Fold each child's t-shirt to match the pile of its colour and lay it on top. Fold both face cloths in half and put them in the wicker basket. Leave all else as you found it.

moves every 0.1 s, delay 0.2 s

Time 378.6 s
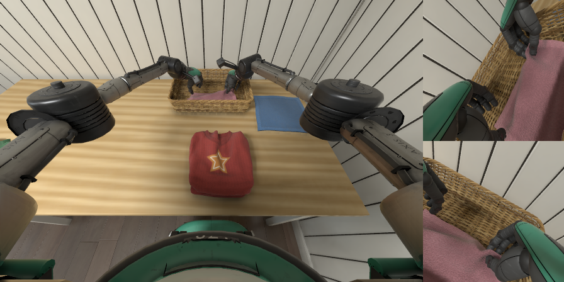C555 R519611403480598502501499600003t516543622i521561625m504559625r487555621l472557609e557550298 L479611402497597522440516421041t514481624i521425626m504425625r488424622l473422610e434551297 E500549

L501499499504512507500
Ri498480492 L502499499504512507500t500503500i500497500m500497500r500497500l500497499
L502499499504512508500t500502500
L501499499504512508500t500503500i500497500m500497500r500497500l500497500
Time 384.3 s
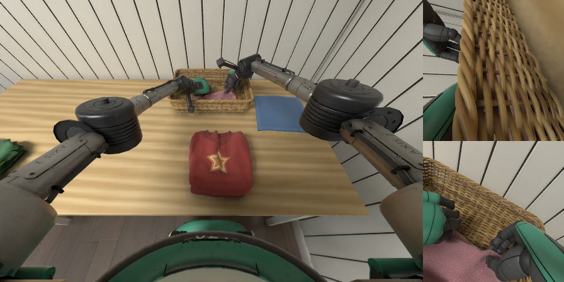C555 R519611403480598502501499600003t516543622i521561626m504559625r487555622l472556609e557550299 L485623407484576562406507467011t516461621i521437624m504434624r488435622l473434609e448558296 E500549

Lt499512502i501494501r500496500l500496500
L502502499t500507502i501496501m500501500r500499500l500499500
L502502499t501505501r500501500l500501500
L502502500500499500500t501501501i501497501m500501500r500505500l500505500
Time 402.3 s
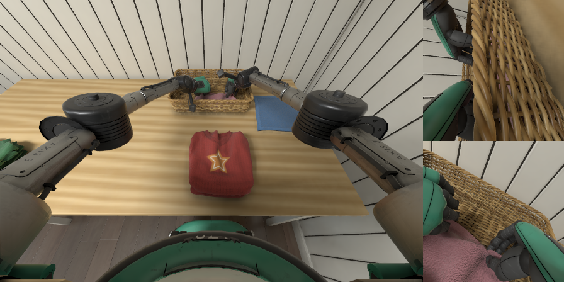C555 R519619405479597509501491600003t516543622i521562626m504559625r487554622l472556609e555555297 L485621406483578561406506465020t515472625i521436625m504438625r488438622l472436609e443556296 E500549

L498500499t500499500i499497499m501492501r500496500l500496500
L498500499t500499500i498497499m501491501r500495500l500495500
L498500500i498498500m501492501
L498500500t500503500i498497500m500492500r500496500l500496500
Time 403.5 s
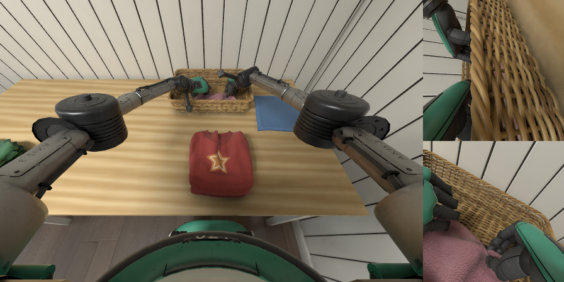C555 R519619404479597509501491600004t516542622i521562626m503559625r487555622l472556609e556555297 L483621406484578561406506467045t515481625i521421625m504421625r488424622l472422609e439556296 E500549

Rt499488501i500502499m500504500r500506500l501506500 Lt500504500i499499500m501495500r500497500l500497500
R499499499t499491501m500502500r500503500l501503500 L498500499i499500500
R499499498t499489501i500505500m500504500r500505500l500505500 Li499502500
Ri500503500 Lm501499501
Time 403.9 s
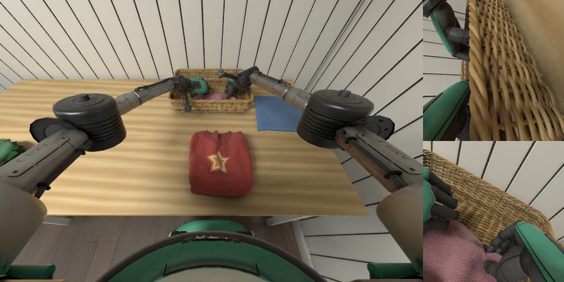C555 R520619404479597509501491600017t515531624i521562625m504563625r487563622l472565609e557555297 L482621405484578561406506468054t515486625i521417625m504417625r488420622l472418609e438556296 E500549

R500499499t499492500i500505501m500505500r500505500l500505500 Li499504500
R500498499i500502500m500503500r500503500l500503500 L500499500499500500500r500499500l500499500
Rt500494499i500505500m500505500r500505500l500505500 L500493500497498499500m501500500
R501498499i500503500m500503500r500503500l500503500 L499487499495495497500t500501500m501499500r500499500
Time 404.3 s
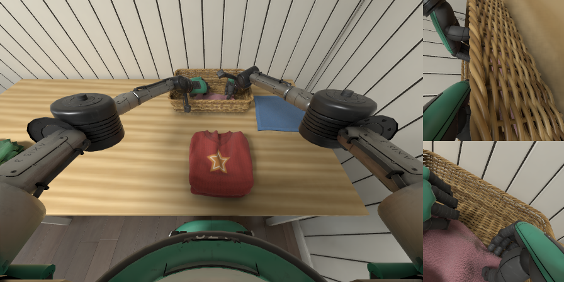C555 R519619403479597509501491600031t514522625i521567625m504567625r487568622l472570609e559554297 L482621405484578561405506468054t515487625i521418625m504417626r488419622l472417609e438556296 E500549

R501494498t501496499i500504500m500504500r500504500l500504500 L498485498495494497500r500499500
R500488498t501499500i500504500m500504500r500504500l500504500 L498485498495494497500t500502500i500501499m501498500r500499500l500499500e494482504
R500486498t500501501 L498485498494493497500r500499500
R501486499t500501501i500504500m500503500r500504500l500504500 L498485498494493497500i499500500m501497500r500499500l500498500
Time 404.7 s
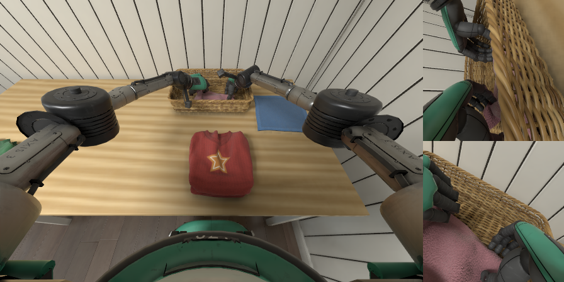C555 R520617403480597509501491600040t515517624i521571625m504572625r487572622l472574609e562553297 L481617405483582555408507461054t515487625i521419626m504418625r487418622l472416609e436550297 E500549

R501486499m500502500e507490502 L498486498494494497500t500501500i499500500r500499500
R501485499t500499500i500503500m500503500r500503500l500503500 L498485498494494497500i499500500
R500486499i500502500 L498486496495492495500
R500486499t500498500i500502500m500502500l500502500 L498487494496490493500
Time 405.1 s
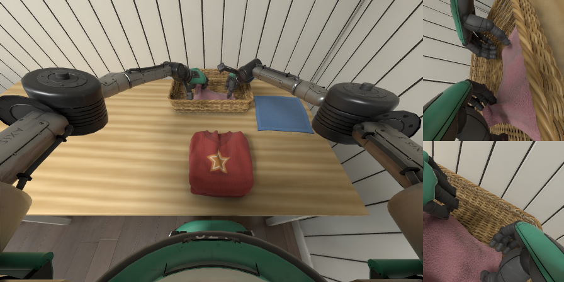C555 R520611402480598509501491600044t515517625i521576625m504576625r487577622l472579609e565549298 L480611403482587545413507452057t515489625i521417625m504416625r487417622l472414609e435544298 E500549

R500487496500499500500r500501500 L497488493496489492500
R501488493501497499500t500498500i500502500m500502500r500502500l500502500 L497488493496488492500
R501488492502497499500 L497488493496488492500m500500501
R501489492501497499500t500498500 L497488493496489491500
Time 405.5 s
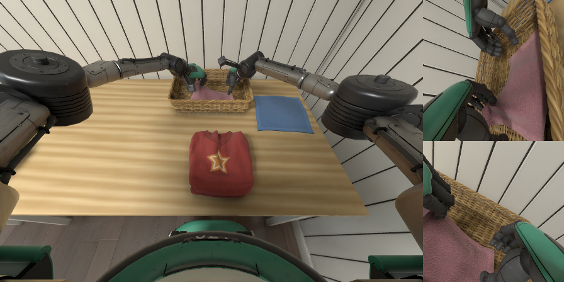C555 R520605401480598509500491600048t515516625i521578625m504578625r487578622l472581609e570547297 L479606401485592537422512439057t515489625i521417625m504416625r487417622l472414609e430537298 E500549

R501489492501496499500t500499500 L497488493496489491500
R501488492501496499500t500499500i500501500m500501500r500501500l501501500 L497489493496489492500i499500501
R500488491502497499500 L497489493496489492500m500501500
R500489491502497500500t500498500i500502500m500501500r500502500l500501500 L498489492496489492500e489491496
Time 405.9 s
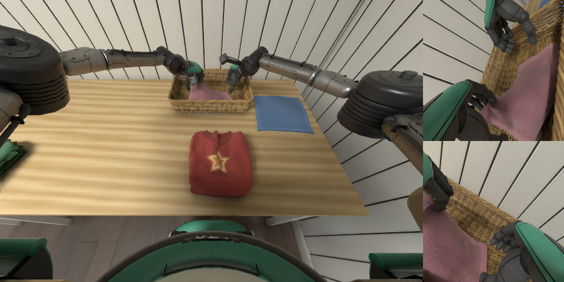C555 R521601398481598510494489599050t515514625i521579625m504579625r487580622l472582609e576545296 L478601398491595529435517426057t515489625i521418625m504416626r487417622l472414609e426529297 E500549

R501489491501497500500i500501500m500501500l500501500 L497488493496489492500
R501488492501497499500i500501500m500502500 L497488493496488491500m501502499
R501489492501496499500i500501500m500501500l500501500 L497488493496488491500i499499499
R501489492501496499500t500499500i500502500m500501500r500501500l500501500e510492497 L497489493496489492500
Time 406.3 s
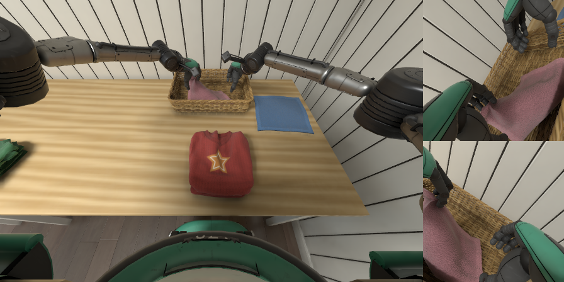C555 R521596394481598512490486599053t515513625i521581625m504581625r487581622l472583609e581542294 L477596394498597523451519415057t515489625i521418626m504416626r487417622l472414609e421525296 E500549

R501489492501497499500m500501500l500501500e509491497 L497488493496489492500
R501489492502497499500t500498500r500502500l500501500 L497489492496489492500i500497500e488499496
R500488492502497499500m500501500l500501500 L497488493496489492500m501502500
R501490492501497499500 L496491493496490492500
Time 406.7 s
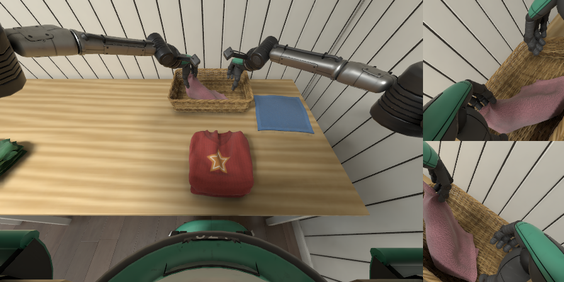C555 R521591390483598513485484598056t515512625i521582625m504582625r487582622l472585609e585539293 L476591391507598518469519407057t515489625i521419625m504416625r487417622l472414609e417522294 E500549

R500493495 L498492496498494495500
Li499497500
hold
Lm501503500
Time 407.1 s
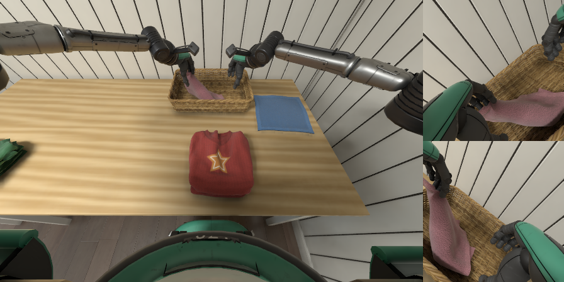C555 R522588388483598514481483597057t515511625i521582625m504583625r487584622l472585609e588538292 L475588389514598515481517403057t515489625i521418625m504416625r487417622l472414609e414521292 E500549

Li500497500
Li500496500
Li500498500m500503500r500501500
R501499500 Lt500499500i499500500m500501500r500504500l501505500
R503498500 L500498500501500500500t501492500i500504500m500503500r500506500l501506500
R504497500 L501497501t500498500i500503500r500502500l500502500
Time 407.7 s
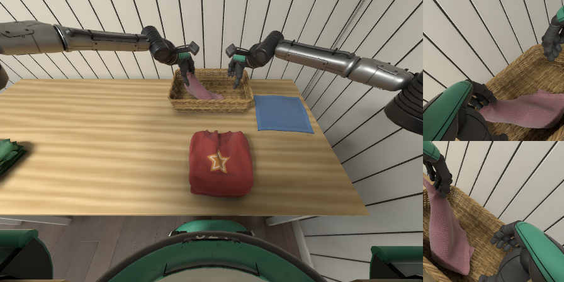C555 R522588388483598514481483597057t515511625i521582625m504583625r487584622l472585609e588538292 L475588389514598515481517403057t515489625i521418625m504417626r487417622l472414609e414521292 E500549

R504496499 L501496502501499500500t500496500i500505500m500506500r500504500l500504500
R505496499 L501495502t500496500i500505500m500505500r500505500l500504500
R507496499 L500495502501500499500i500505500m500506500l500505500
R507496499 L501495502502500499500t500496500i500505500m500506500r500505500l500504500
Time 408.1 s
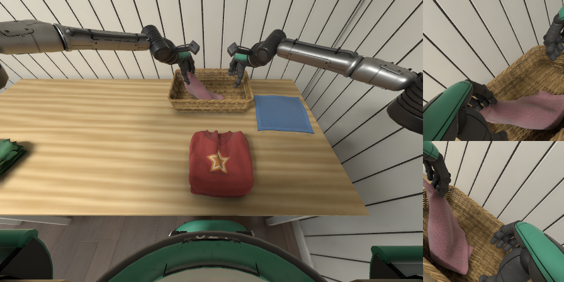C555 R523587388483598514481483597057t515511625i521582625m504583625r487584622l472585609e589538291 L476587389514598516482518403048t515485625i521422625m504421626r487423622l473420609e415521292 E500549

R507496499 L501495503t500496500i500505500m500506500r500505500l500505500
R507496498 L501494503501500500500t500491500i500505500m500506500r500505500l500505500
R507496498 L501493503501500500500t500495500i500506500m500506500r500505500l500505500
R507496499 L501493502t500495500i500505500m500506500r500505500l500505500
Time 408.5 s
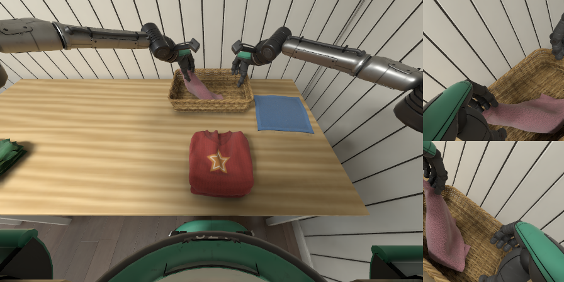C555 R526585387483598514481483597057t515511625i521582625m504583625r487584622l472585609e591537290 L476585391515597518482520404036t515479625i521429625m504428626r487429622l473427609e415520292 E500549

R507496499 L500493502502500500500t499495500i500506500m500507500r500505500l500505500
R507496498 L500492502t499490500i500505500m500506500r500505500l500505500
R506497498 L500491501t500495500i500505500m500507499r500505500l500505500
R506497498 L501491501501500500500t500495500i499505500m500507499r500505500l500505500
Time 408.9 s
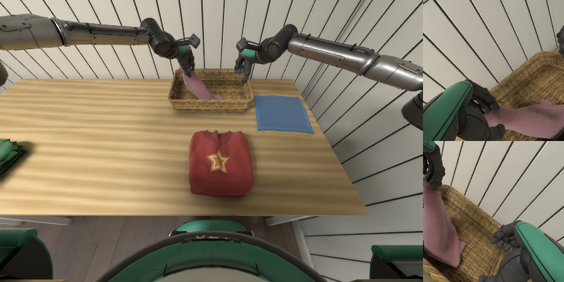C555 R529584387483598514481483597057t515511625i521582625m504583625r487584622l472585609e593537288 L476582392515597520482522404021t515472625i522436625m504435626r487436622l472433609e415520292 E500549

R505498498 L500491501t500495500i499505500m500506500r500505500l500505500
R504499497 L500489500503499499500t500494500i500505500m500506500r500505500l500506500
R503499496 L500486499505498499500t500494500i500505500m501506500r500505500l500506500
R503499494499500500500 L499481498506498499500t500494499i500505500m501507499r500505500l500506500e494490495
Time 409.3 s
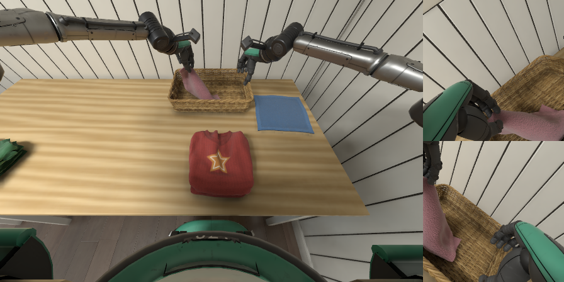C555 R531583386483598514481483597057t515511625i521582625m504583625r487584622l472585609e595536287 L476578392515597521482524404007t515464625i521443625m503443626r487442622l472439609e414518292 E500549

R503499492 L499475498506498499500t500493499i500505499m500507499r500506500l500506500e495487494
R503500490499499499500 L499470498506499499500t500492499i500506499m500507499r500506500l501506500
R504500489 L499468498505499499500m500507499r500506500l501505500
R504498488499500500500e508495494 L499463499506498499500t500498499i500504499m501503498
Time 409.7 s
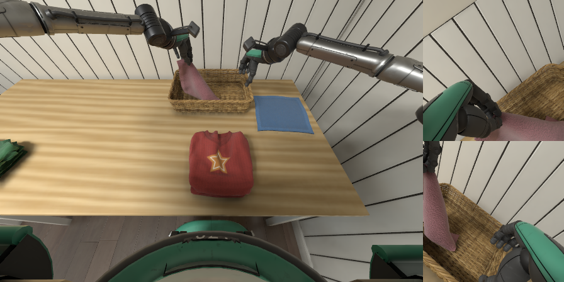C555 R533583383483598513481484597057t515511625i521582625m504583625r487584622l472585609e598536286 L476569392516594530485532407000t515461625i521449625m504447627r487449622l472447610e412514289 E500549

R503499487498500500500 L499462498506498499500t501482493i499507497m501508495
R503499486 L499462498506498499500t503468486i498513494m501512494
R503500485 L498463498506498499500t505460480i498517491m501515492e496487492
R503500485499500500500 L498464498506498499500e497486492
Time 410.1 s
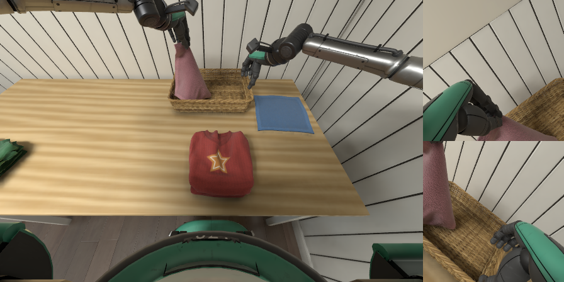C555 R534583378484598511481486597057t515511625i521582625m504583625r487584622l472585609e601535283 L476553392516591539488541409000t515460625i521452625m504447627r487453622l473451610e409509286 E500549

R503499485498500500500 L499466498505499499500
R503499485 L498470498505499499500m499516492
R503500485498499499500 L497475498506498499500
R502500486 L497482498506498499500
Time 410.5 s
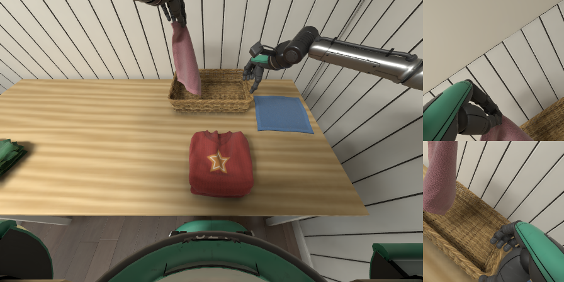C555 R536583372484598509481488597057t515511625i521582625m504583625r487584622l472585609e605535279 L475538392516587547491548413000t516458625i521451625m507446628r487453622l473451610e408505283 E500549

R502499487 L498488497506498499500t506464481
R501499490499500500500 L498493498505498499500
hold
hold
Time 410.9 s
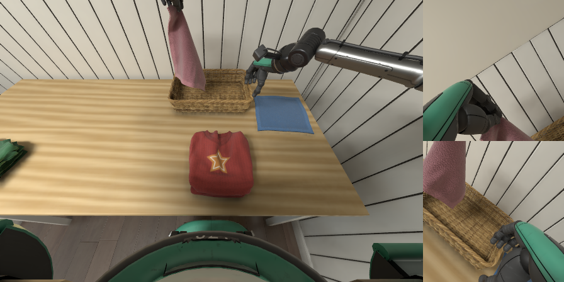C555 R537583366484598508480489597057t515511625i521582625m504583625r487584622l472585609e608535276 L474531391516582555495556417000t513456625i521451625m501447627r487453622l473451610e405505282 E500549

R500500500
hold
hold
hold
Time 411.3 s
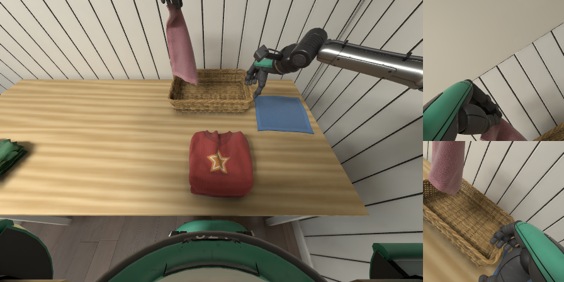C555 R537583365484599507480490597057t515511625i521582625m504583625r487584622l472585609e608535276 L474531391516582556495557418000t513456625i521451625m501447627r487453622l473451610e405505282 E500549

L501499499
hold
hold
hold
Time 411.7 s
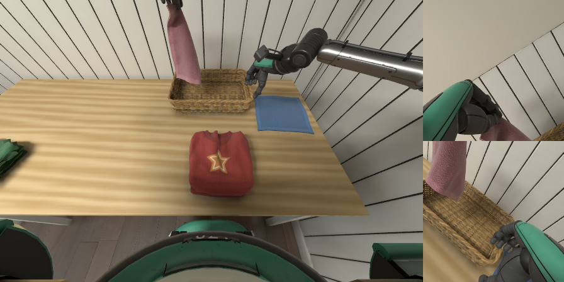C555 R537583365484599507480490597057t515511625i521582625m504583625r487584622l472585609e608535276 L474531391516582556495557418000t513456625i521451625m501447627r487453622l473451610e406505282 E500549

hold
hold
hold
hold
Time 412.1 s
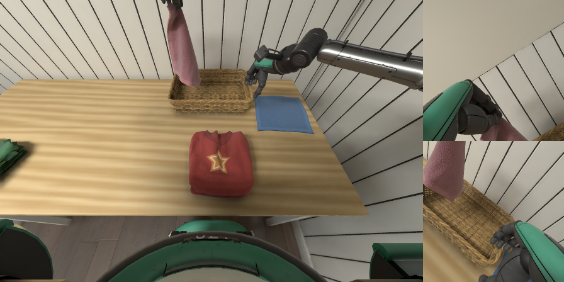C555 R537583365484599507480490597057t515511625i521582625m504583625r487584622l472585609e608535276 L474531391516582556495557418000t513456625i521451625m501447627r487453622l473451610e405505282 E500549

hold
hold
hold
hold
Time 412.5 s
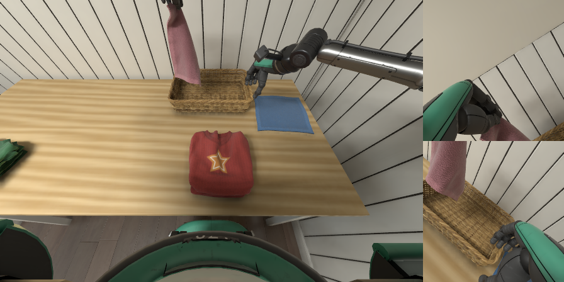C555 R537583365484599507480490597057t515511625i521582625m504583625r487584622l472585609e608535276 L474531391516582556495557418000t513456625i521451625m501447627r487453622l473451610e405505282 E500549

hold
hold
hold
hold
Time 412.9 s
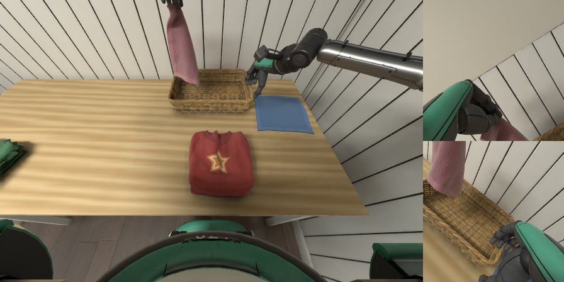C555 R537583365484599507480490597057t515511625i521582625m504583625r487584622l472585609e608535276 L474531391516582556495557418000t513456625i521451625m501447627r487453622l473451610e405505282 E500549

hold
hold
hold
hold
